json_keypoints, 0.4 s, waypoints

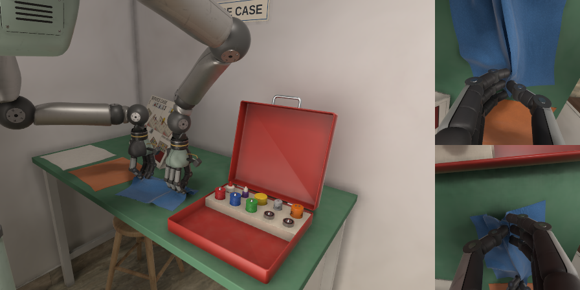R 438 -91 43, -1 0 -100, -100 0 1, 1, tips 0 -8 143, 23 7 145, 0 11 147, -23 7 145. L 418 92 43, 1 0 -100, -100 1 -1, 0, tips 0 7 143, 23 -5 146, 0 -10 147, -23 -5 145. Base. Camera -170 -696 481, 76 56 -31, 60 -80 2
{"right": {"points": [438.6, -90.1, 163.1, 448.3, -90.5, 43.0, 427.6, -90.6, 43.2], "thumb": [0.0, -7.6, 143.2], "index": [23.0, 6.7, 145.1], "middle": [0.0, 10.9, 146.6], "ring": [-23.0, 7.1, 145.1]}, "left": {"points": [417.5, 91.4, 163.1, 408.2, 91.8, 43.1, 428.2, 91.7, 43.2], "thumb": [0.0, 6.8, 143.2], "index": [23.0, -5.3, 145.5], "middle": [0.0, -10.2, 146.8], "ring": [-23.0, -5.2, 145.1]}, "base": [0.0, 0.0, 0.000]}

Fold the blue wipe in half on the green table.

{"right": {"points": [437.4, -90.0, 168.5, 447.9, -90.6, 48.5, 427.9, -90.6, 48.4], "thumb": [0.0, -2.6, 141.1], "index": [23.0, 6.1, 145.6], "middle": [0.0, 6.8, 144.6], "ring": [-23.0, 6.7, 145.3]}, "left": {"points": [417.6, 91.2, 168.4, 408.1, 91.8, 48.3, 428.1, 91.6, 48.4], "thumb": [0.0, 2.8, 141.5], "index": [23.0, -5.0, 145.2], "middle": [0.0, -4.2, 144.8], "ring": [-23.0, -5.3, 145.1]}, "base": [0.3, -0.5, 0.000]}
